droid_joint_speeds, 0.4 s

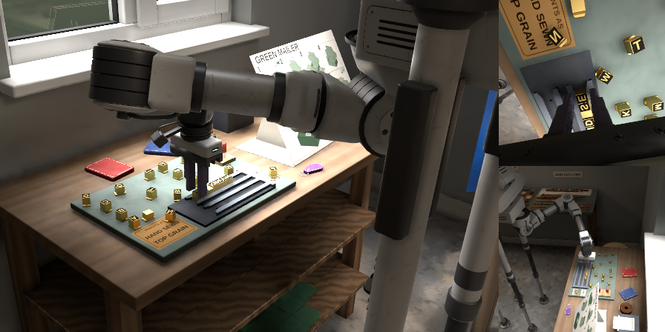R joints -53 100 107 118 89 70 -155, 666 -20 56, 0 0 -100, 100 3 0, 25. Torso joints 609. Base. Camera -117 678 618, 60 -67 -44, -73 -68 3

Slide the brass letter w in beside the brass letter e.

[0.02, -0.02, -0.04, -0.21, -0.07, 0.05, 1.47, 0.77, 0.000, 0.000, 0.000, 0.000]
